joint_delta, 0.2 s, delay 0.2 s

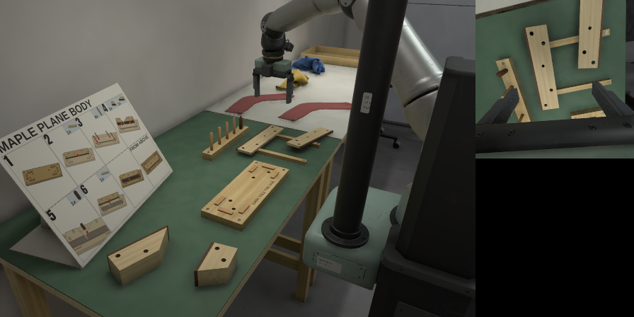R joints -54 46 3 67 -5 67 -116, 417 523 977, 4 -3 -100, -12 -99 2, 110. Torso joints 517. Camera -656 66 1365, 77 42 -47, 48 -88 1

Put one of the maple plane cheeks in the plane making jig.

R490522496472535506471500
